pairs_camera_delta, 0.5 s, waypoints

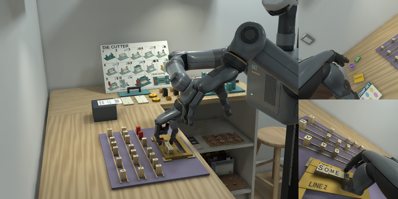R 62 158 1410, 1 96 30, -100 -1 8, 13, tips 16 26 124, 25 67 126, 6 44 70, -13 40 63. L 153 39 960, 4 95 31, 96 -12 24, 96, tips 17 13 122, 29 -106 123, 6 -107 125, -18 -107 121. Camera 1449, -4 -95 -31

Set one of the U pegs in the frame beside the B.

R: position x=-5 y=-20 z=-31 grip=+1 thumb thumb_x=+0 thumb_y=-1 thumb_z=+0 index index_x=+0 index_y=+0 index_z=-1 middle middle_x=+0 middle_y=+0 middle_z=+5 ring ring_x=+0 ring_y=+0 ring_z=+3
